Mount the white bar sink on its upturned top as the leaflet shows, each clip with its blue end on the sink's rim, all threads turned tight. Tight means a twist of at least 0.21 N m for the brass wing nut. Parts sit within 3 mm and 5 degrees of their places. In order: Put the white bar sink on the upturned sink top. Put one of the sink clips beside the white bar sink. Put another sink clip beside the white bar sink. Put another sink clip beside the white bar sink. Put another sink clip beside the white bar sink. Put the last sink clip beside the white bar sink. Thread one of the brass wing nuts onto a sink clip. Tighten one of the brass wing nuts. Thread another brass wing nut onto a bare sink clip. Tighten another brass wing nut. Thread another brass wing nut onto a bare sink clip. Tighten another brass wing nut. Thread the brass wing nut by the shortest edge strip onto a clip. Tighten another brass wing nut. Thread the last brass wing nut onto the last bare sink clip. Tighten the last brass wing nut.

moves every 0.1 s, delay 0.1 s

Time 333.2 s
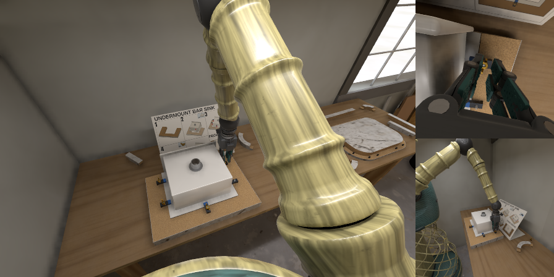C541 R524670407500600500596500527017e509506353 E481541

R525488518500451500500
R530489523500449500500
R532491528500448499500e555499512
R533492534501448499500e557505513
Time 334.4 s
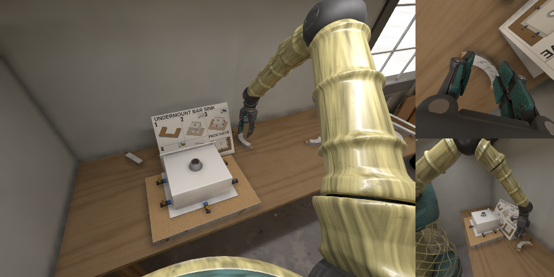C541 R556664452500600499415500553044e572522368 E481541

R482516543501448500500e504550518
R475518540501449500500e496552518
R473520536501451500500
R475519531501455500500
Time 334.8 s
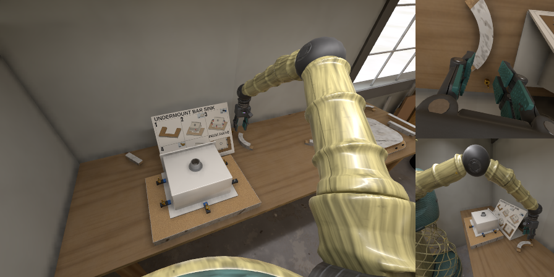C541 R550670472500600499403500477044e575544376 E481541

R477517527501460500500
R483514520501469501500
R490510513501479501500
R495505506501489501500
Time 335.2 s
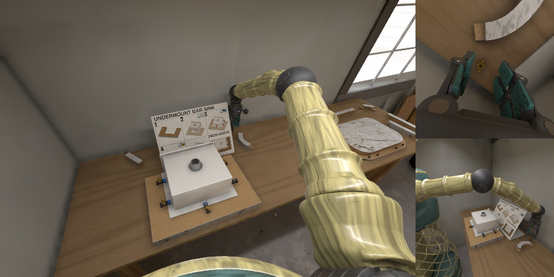C541 R543678484501600499432500427044e568563381 E481541

R496501501501496500500
hold
hold
hold
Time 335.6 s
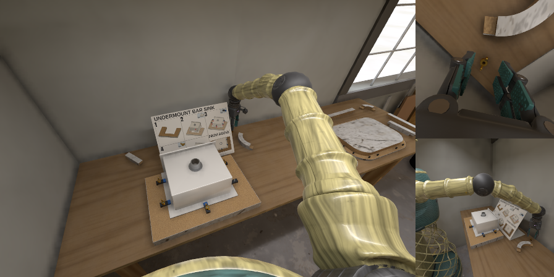C541 R542679486500600500440500420044e566566381 E481541

R499500500
R499504500500504500481
R499511501500511501500
R499517502499513501500
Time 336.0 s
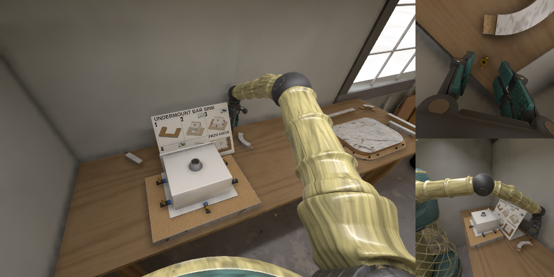C541 R542680486500600500438500422041e566567382 E481541

R500519501499509500500
R500516500500505500500
R500507500
hold
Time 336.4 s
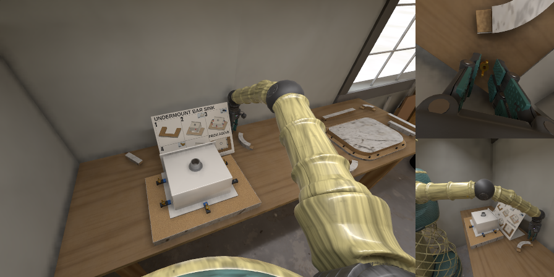C541 R542688486499600499427499431025e563574382 E481541

hold
hold
hold
R500499499500500500475
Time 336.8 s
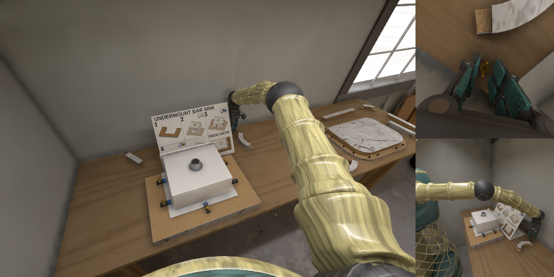C541 R542688487499600500427499431025e563574382 E481541

R500499499
hold
hold
hold
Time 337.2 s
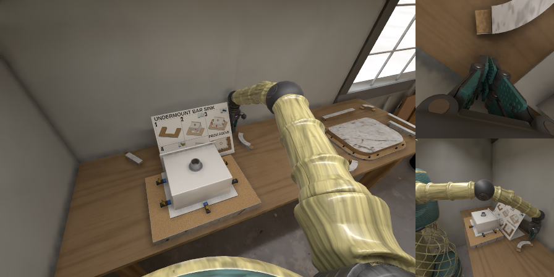C541 R542688487499600500427499431003e563574382 E481541

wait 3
R500491500500498500500
R501483498500493500500
R506478491500479500500
R513479481500464500500e533470492
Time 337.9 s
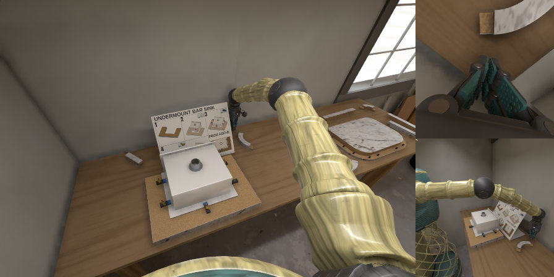C541 R543683486499600500434499425003e565571382 E481541

R520477469500454500500e547462487
R524476457500448500500e556457481
R523477447500446500500e561460476
R518478441499447500500e560464471
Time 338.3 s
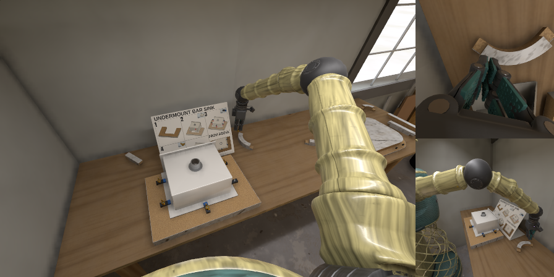C541 R551674471500600501499501400003e583554376 E481541

R510482437499450500500e553470471
R502486435499454499500e545476472
R493490435499458499500
R486493435498462500500
